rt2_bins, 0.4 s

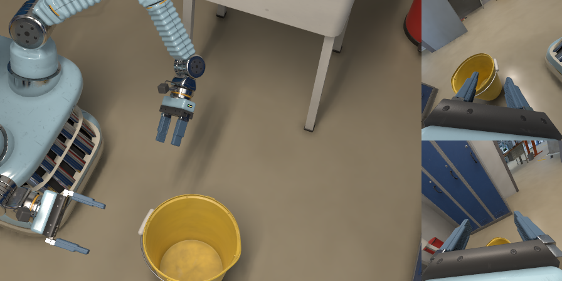R 536 -347 638, 99 7 -13, 2 -92 -39, 94. L 540 69 397, 6 -88 -47, -81 23 -53, 58. Camera 949 -805 1920, -16 51 -85, 94 35 3

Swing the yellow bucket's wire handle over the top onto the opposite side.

0 128 128 128 128 128 128 0 143 81 73 162 81 102 98
